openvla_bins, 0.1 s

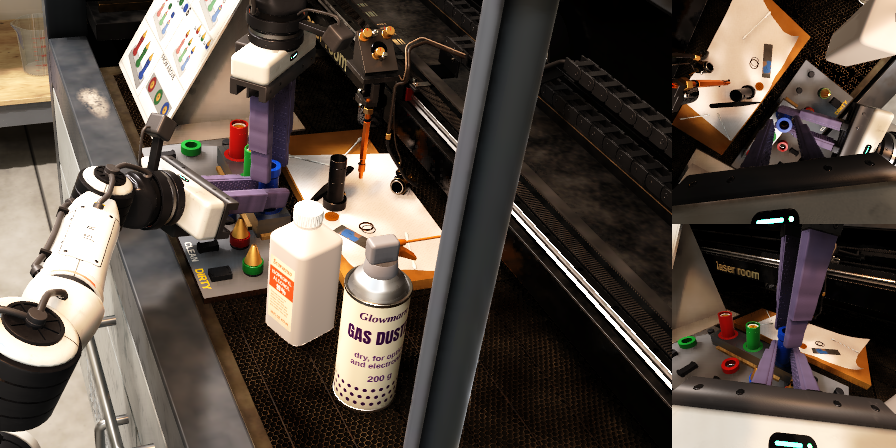R -84 -41 1226, 65 -7 76, 70 46 -55, 24. L -82 -75 1200, -8 82 56, -41 49 -77, 36. Base. Camera 726, 8 -82 -57

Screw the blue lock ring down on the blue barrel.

128 128 128 128 128 128 20 128 128 128 131 99 108 73 128 128 128
